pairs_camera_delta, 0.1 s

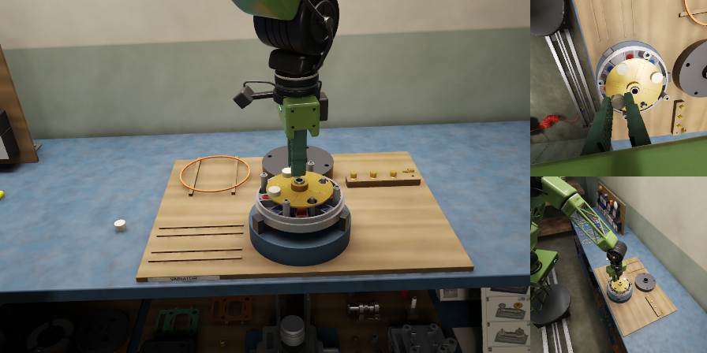R 52 -8 746, 4 86 51, -11 -51 86, 20. Base. Camera 538, -4 -86 -51

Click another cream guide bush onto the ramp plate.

position x=+23 y=+19 z=-3 rotation rx=-0.1 ry=+0.1 rz=-0.2 grip=-19 | base forward=+0 left=+0 turn_left=+0.0
